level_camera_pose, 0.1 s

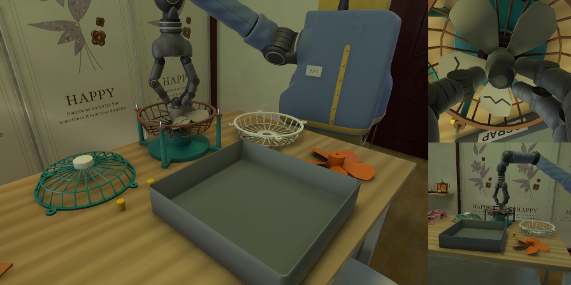R -116 215 778, 0 100 0, 95 0 31, 30, tips 0 -27 177, 15 26 178, -15 26 178. Base. Camera 384, 0 43 90, 100 1 0
R471554444500600500595500531030t500500500i500500500m500500500 B500500500

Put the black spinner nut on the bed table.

R471554445499600500599501487030t500501500
